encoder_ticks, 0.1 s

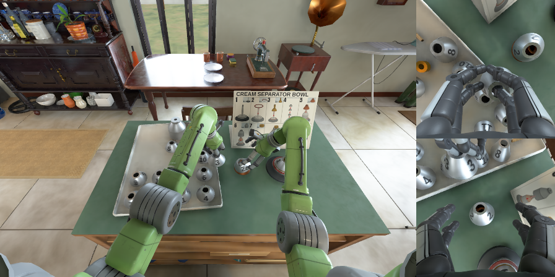R joints 12 -3 67 51 74 -127 61, 593 -180 114, 27 43 -86, 93 -34 12, 108, tips 18 -62 147, 18 62 147, -18 62 147, -18 -62 147. L joints -21 15 68 24 41 -111 107, 620 -33 104, 21 -18 -96, -65 -76 0, 0, tips 18 8 146, 18 -5 146, -18 -10 146, -18 6 146. Torso joints 738. Base. Camera 115 -2 706, 70 0 -72, 0 -100 0
2180,2018,2807,2627,2893,607,2742,108,18,-62,147,18,62,147,-18,62,147,-18,-62,147,1810,2216,2820,2319,2517,787,3265,0,18,8,146,18,-5,146,-18,-10,146,-18,6,146,738,0,0,2048

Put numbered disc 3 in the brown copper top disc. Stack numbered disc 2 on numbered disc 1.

2155,2049,2774,2607,2886,597,2678,108,18,-62,147,18,62,147,-18,62,147,-18,-62,147,1811,2216,2820,2318,2518,787,3265,0,18,5,145,18,-2,145,-18,-8,145,-18,4,145,738,0,0,2048
